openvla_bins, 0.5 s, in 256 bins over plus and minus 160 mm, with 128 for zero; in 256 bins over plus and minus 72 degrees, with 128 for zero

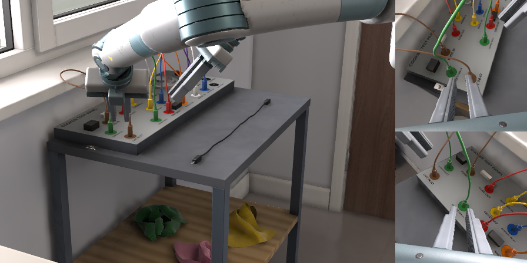R -54 -93 1651, -66 73 17, -25 -42 87, 19. L -178 -38 1515, -6 46 89, 100 3 6, 19. Base. Camera 1394, 1 -93 -36

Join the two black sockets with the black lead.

171 104 155 148 124 99 38 170 129 105 97 133 136 38 128 128 128
